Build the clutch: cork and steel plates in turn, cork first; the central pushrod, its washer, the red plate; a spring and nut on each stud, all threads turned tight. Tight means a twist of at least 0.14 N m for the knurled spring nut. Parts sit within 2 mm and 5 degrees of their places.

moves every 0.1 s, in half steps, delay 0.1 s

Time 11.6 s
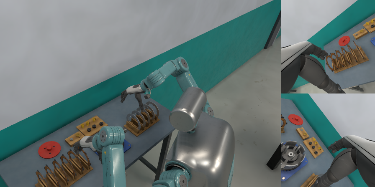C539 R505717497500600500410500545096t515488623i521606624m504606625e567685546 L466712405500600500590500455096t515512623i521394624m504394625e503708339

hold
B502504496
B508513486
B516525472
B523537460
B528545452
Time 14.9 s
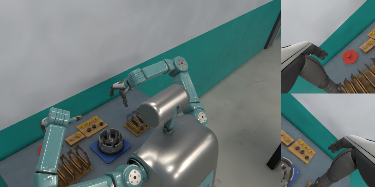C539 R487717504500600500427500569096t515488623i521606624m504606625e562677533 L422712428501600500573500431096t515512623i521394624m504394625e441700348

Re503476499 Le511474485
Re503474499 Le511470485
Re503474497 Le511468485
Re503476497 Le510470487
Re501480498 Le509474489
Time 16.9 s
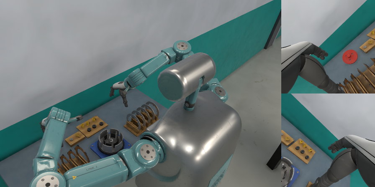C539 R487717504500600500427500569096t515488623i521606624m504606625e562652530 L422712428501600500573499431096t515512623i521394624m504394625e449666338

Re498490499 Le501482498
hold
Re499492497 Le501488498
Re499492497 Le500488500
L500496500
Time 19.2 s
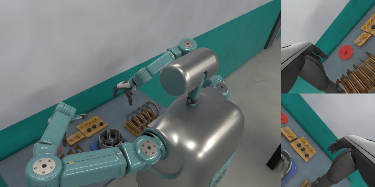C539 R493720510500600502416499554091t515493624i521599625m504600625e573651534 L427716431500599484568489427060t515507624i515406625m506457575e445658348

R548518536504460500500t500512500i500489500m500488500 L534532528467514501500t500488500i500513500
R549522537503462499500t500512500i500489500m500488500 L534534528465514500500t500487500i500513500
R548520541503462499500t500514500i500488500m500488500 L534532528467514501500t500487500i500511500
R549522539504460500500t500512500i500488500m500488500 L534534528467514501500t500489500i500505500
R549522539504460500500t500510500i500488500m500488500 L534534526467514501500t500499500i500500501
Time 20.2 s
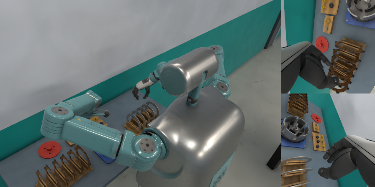C539 R519731530496600507401498485023t515527625i521566626m504565625e612659538 L444733443487571431549444433023t515481624i515430625m506456574e442655397

R547524538504460500500t500505498i500495498m500496499 L532542523467516501500t500499500i500501500m500501500
R547526538504460500500t500501500i500499500m500499500 L530542522469516502500i499494501m500500501
R546524535504458500500i500501500 L528544521469514502500m500500502
R546526535504458500500t500499501i500502501 L525546518467514501500
R546528535504460500500 L523548517467514501500e547566558
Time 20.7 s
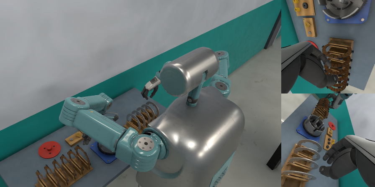C539 R532738540494599509413499450017t515530624i521562625m504563625e620665537 L452744449476547415542426448018t515477624i515431625m506456574e451665419

R544534535504460500500 L520550513467514501500e550570550
R538538532504462500500 L516552509470514500500
R525546522503474499500 L508552506480510500500
R511550509503486499500 L504548502491504500500
R502532501 L501530498
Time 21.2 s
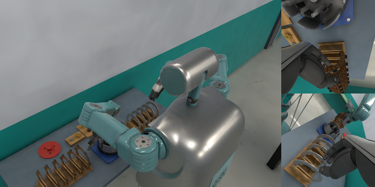C539 R543748549491599509434500425018t515530624i521563626m504563625e618670537 L457756452466522409537414465020t515478624i515429625m506456574e465682432

hold
R500500500500500500500
hold
L499500502
hold
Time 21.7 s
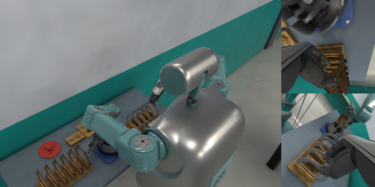C539 R543752549491599509436501423018t515530624i521563626m504563625e617672537 L457760451465521409537413466020t515478624i515429625m506456574e466685433

L499500497
L489500486
L476498476
L473498473503502499500e470498474
L479500478e474502474
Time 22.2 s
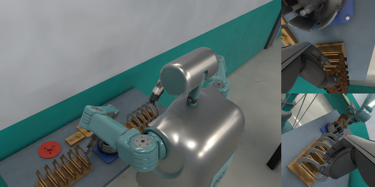C539 R543752549491599509436501423018t515530624i521563626m504563625e617672537 L454760449465521409537413466020t515478624i515429625m506456574e464684431

L490500487500500500500e487504485
L497500497
hold
hold
Lt500498500i500502500
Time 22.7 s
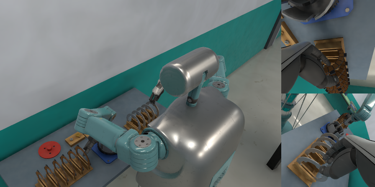C539 R543752549491599509436501423018t515530624i521563626m504563625e617672537 L451760446465522409536414465020t515478624i515429625m506456574e460684427

Lt500495500i500504500
Li500504500
Lt500496500i500504500
Lt500497500i500504500
Lt500497500i500504500
Lt500497500i500505500
Lt500497500i500501500
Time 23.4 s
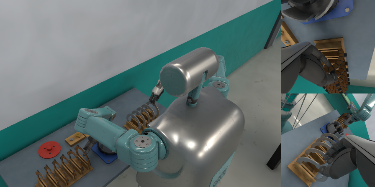C539 R543752549491599509436501423018t515530624i521563626m504563625e617672537 L451760446465522409536414465010t515471624i515435626m506456574e460684427

Lt500501500i500501500
Lt500495499i501506498m500500499
Lt501489497i502513496m500500497
Lt501485496i502516495
Lm500500497
Lt501485496m500500497
Lm500500497
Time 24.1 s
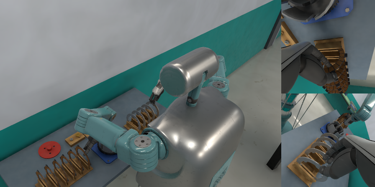C539 R543752549491599509436501423018t515530624i521563626m504563625e617672537 L451760446465522409536414465008t515470624i515438625m506456572e460684427

Lm500500497
L500494500m500500497
L500472500
L499446502m500500497
L501432503505502493500
L503430503511504485500m500500497
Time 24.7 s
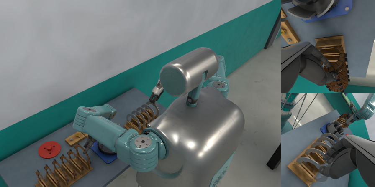C539 R543752549491599509436501423018t515530624i521563626m504563625e617672537 L451754446464522409536414465008t515470624i515438625m507456566e458681426

L507442510515508476500
L512456516517510472500
L515464522519508471500m500499499
L516466524520508469500
L517470525520510469500e482478470
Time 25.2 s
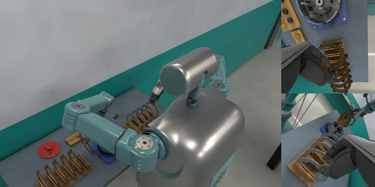C539 R543752549491599509436501423018t515530624i521563626m504563625e617672537 L453741449464539415518414453008t515470624i515438625m507456563e450670418

L517472525520510469500e485482474
L519474526520508469500
L520478529520508469500
L520484529520510469500
L519488530520510469500
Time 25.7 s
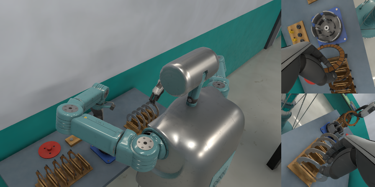C539 R543752549491599509436501423018t515530624i521563626m504563625e617672537 L459735456472563428489423437008t515470624i515438625m507455563e446666411

L519494530520508469500
L519502530520508469500
L518512528520510469500
L517520525520510469500
L515526522520510469500
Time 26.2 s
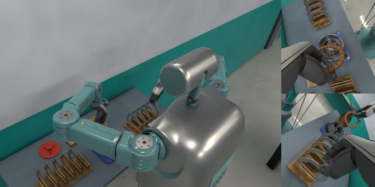C539 R543752549491599509436501423018t515530624i521563626m504563625e617672537 L465734466489583445461445426008t515470624i515437625m507455563e445671407

L510532517521510468500
L506536511521510468500e500540480
L505538509520508469500
L502540505522508470500
L500542504522510470500
